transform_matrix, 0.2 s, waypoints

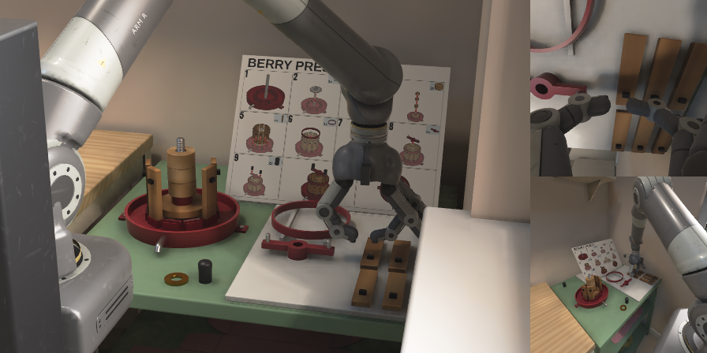R 534 -354 52, -2 -1 -100, 8 -100 1, 19, tips 0 -23 158, 30 125 157, 0 20 160, -30 120 161. Base. Camera -818 -510 683, 91 22 -36, 24 -97 1
matrix: 0.997 0.079 -0.020 0.534 0.079 -0.997 -0.013 -0.354 -0.021 0.011 -1.000 0.052; gripper: 0.019; thumb: 0.000 -0.023 0.158; index: 0.030 0.125 0.157; middle: 0.000 0.020 0.160; ring: -0.030 0.120 0.161
base: 0.000 0.000 0.000

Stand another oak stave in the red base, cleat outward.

matrix: 1.000 0.030 0.005 0.532 0.030 -0.999 -0.020 -0.369 0.004 0.020 -1.000 0.037; ring: -0.030 0.125 0.156
